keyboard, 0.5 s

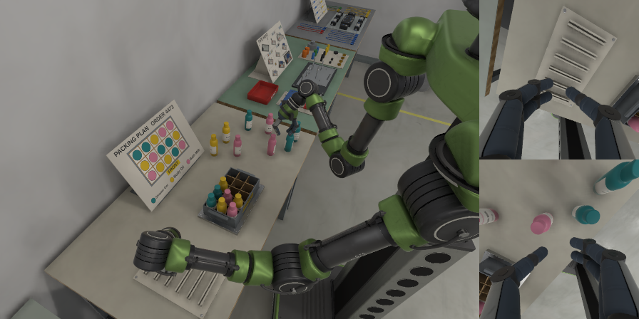R 247 852 1027, -1 100 0, 97 0 24, 34, tips 0 -26 145, 12 25 147, -12 25 146. L -165 847 380, 0 100 1, 12 -1 99, 19, tips 0 19 145, 12 -17 147, -12 -18 147. Base. Camera 1018, 3 71 70, 100 -4 0

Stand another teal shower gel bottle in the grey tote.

R> d37 f6 w35 e1 x1 L> x1
